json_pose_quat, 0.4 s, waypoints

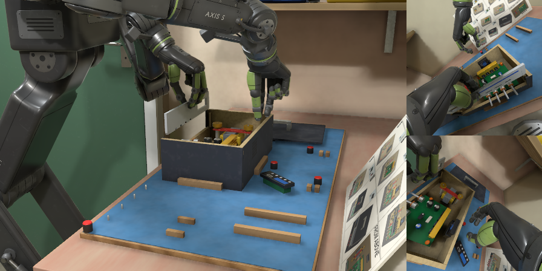R 502 -139 159, 0 0 -100, 26 96 0, 24, tips 15 28 124, 24 66 126, 7 66 125, -10 40 66, -21 39 60. L 328 -56 156, 6 -1 -100, -99 14 -6, 1, tips 15 -38 123, 23 -53 125, 6 -54 125, -10 -43 56, -22 -41 51. Base. Camera 532 -1081 390, -16 94 -29, 99 16 -1
{"right": {"position": [0.502, -0.139, 0.159], "rotation": [0.001, 0.133, 0.991, 0.001], "gripper": 0.024, "thumb": [0.015, 0.028, 0.124], "index": [0.024, 0.066, 0.126], "middle": [0.007, 0.066, 0.125], "ring": [-0.010, 0.040, 0.066], "little": [-0.021, 0.039, 0.060]}, "left": {"position": [0.328, -0.056, 0.156], "rotation": [0.019, -0.654, 0.756, -0.025], "gripper": 0.001, "thumb": [0.015, -0.038, 0.123], "index": [0.023, -0.053, 0.125], "middle": [0.006, -0.054, 0.125], "ring": [-0.010, -0.043, 0.056], "little": [-0.022, -0.041, 0.051]}, "base": [0.000, 0.000, 0.000]}

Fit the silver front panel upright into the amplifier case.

{"right": {"position": [0.502, -0.140, 0.159]}, "left": {"position": [0.327, -0.056, 0.152], "rotation": [0.014, -0.658, 0.753, -0.027], "gripper": 0.000, "thumb": [0.018, -0.051, 0.118], "index": [0.021, -0.043, 0.120], "middle": [0.006, -0.047, 0.121], "ring": [-0.010, -0.044, 0.056], "little": [-0.021, -0.041, 0.052]}}
